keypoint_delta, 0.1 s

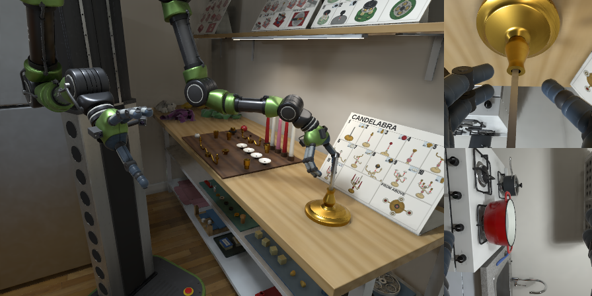R -153 193 499, 71 14 -69, 10 -99 -9, 126, tips 0 -75 146, 12 74 147, -12 74 147. L 338 397 832, 18 84 -51, 95 -1 32, 47, tips 0 33 145, 12 -32 146, -12 -31 146. Base. Camera 535, 0 36 93, 100 0 0

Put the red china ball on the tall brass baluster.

R501500499499501501499501501t500500500i500500500m500500500 L501432509503500502495500499t500501500i500500500m500499500 B500500500
